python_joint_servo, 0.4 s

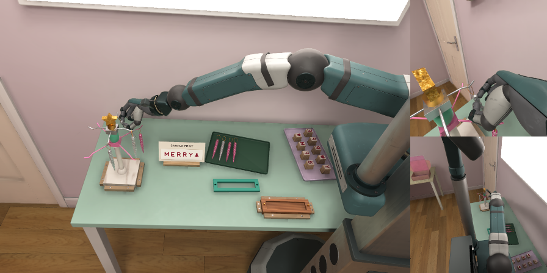R joints -80 74 50 2 60, 175 830 187, -43 55 -72, 81 59 -3, 4, tips 18 32 107, 18 59 108, 7 44 68. Torso joints 740. Base. Camera -490 537 872, 69 2 -72, 9 -99 6
arm.servo_j([-1.389, 1.297, 0.875, 0.028, 1.043])
arm.gripper.move(0.004)
arm.move_thumb(0.018, 0.032, 0.107)
arm.move_index(0.018, 0.059, 0.108)
arm.move_middle(0.007, 0.044, 0.068)
torso.move(0.740)
base.move(0.000, 0.000, 0.000)

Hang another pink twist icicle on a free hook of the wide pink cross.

arm.servo_j([-1.383, 1.259, 0.931, 0.009, 1.044])
arm.gripper.move(0.006)
arm.move_thumb(0.018, 0.031, 0.107)
arm.move_index(0.017, 0.062, 0.108)
arm.move_middle(0.007, 0.043, 0.073)
